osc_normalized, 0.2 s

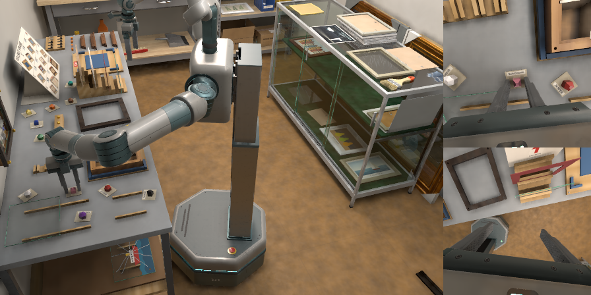R 482 -360 255, 0 0 -100, 0 -100 0, 128. L 579 420 24, 0 0 -100, -93 -36 0, 38. Base. Camera -65 1553 1190, 3 -78 -63, -100 -5 2

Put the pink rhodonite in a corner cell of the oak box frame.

[0.000, 0.000, 0.000, 0.000, 0.000, 0.000, -1.00, 0.001, -0.005, -0.008, 0.000, 0.000, 0.000, 0.41, 0.000, 0.000, 0.000]
